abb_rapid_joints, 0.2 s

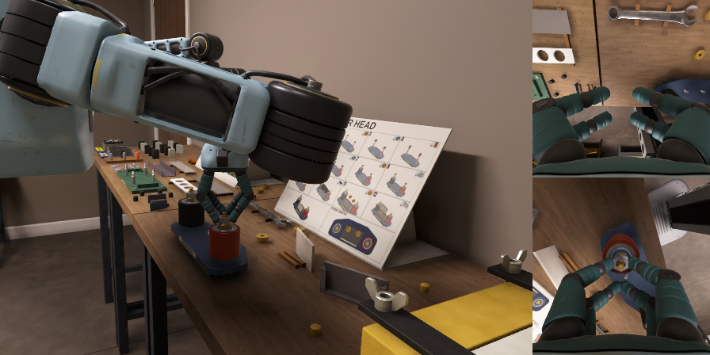R joints 70 37 -78 127 -103 99 112, 335 -77 111, 0 0 -100, -91 41 0, 13, tips 18 -15 130, 19 14 131, -19 5 128, -19 -6 128. L joints 106 66 -96 116 -81 94 -39, 423 262 205, 0 -1 -100, 2 -100 1, 24, tips 19 20 109, 19 -20 109, -19 -19 109, -19 20 109. Torso joints 735. Base. Camera 62 -745 334, 46 86 -21, 88 -47 3
T_ROB_R: MoveAbsJ [70.1,36.7,-78.1,127.5,-103.1,99.5,112.5], vmax, fine, tool0;
T_ROB_R: g_MoveTo 13.0;
T_ROB_R: Set_thumb [18.0,-15.0,130.4];
T_ROB_R: Set_index [18.6,14.2,131.4];
T_ROB_R: Set_middle [-18.6,4.9,128.1];
T_ROB_R: Set_ring [-18.6,-6.0,127.7];
T_ROB_L: MoveAbsJ [105.8,65.9,-96.3,115.7,-80.6,94.2,-39.3], vmax, fine, tool0;
T_ROB_L: g_MoveTo 23.7;
T_ROB_L: Set_thumb [18.6,19.9,109.2];
T_ROB_L: Set_index [18.6,-20.0,109.4];
T_ROB_L: Set_middle [-18.6,-19.5,109.1];
T_ROB_L: Set_ring [-18.6,19.5,109.3];
Set_torso [735.5];
Set_base [0.0,0.0,0.0];

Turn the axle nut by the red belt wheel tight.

T_ROB_R: MoveAbsJ [68.8,37.8,-76.4,126.9,-103.9,100.2,144.2], vmax, fine, tool0;
T_ROB_R: g_MoveTo 0.0;
T_ROB_R: Set_thumb [18.2,-0.9,124.8];
T_ROB_R: Set_index [18.6,-9.8,120.1];
T_ROB_R: Set_middle [-18.6,-9.0,120.8];
T_ROB_R: Set_ring [-18.6,7.8,120.4];
T_ROB_L: MoveAbsJ [105.9,65.9,-96.2,115.7,-80.5,94.3,-39.3], vmax, fine, tool0;
T_ROB_L: g_MoveTo 23.9;
T_ROB_L: Set_thumb [18.6,20.1,109.2];
T_ROB_L: Set_index [18.6,-20.2,109.3];
T_ROB_L: Set_middle [-18.6,-19.4,109.2];
T_ROB_L: Set_ring [-18.6,19.5,109.4];
Set_base [0.0,-0.1,0.0];
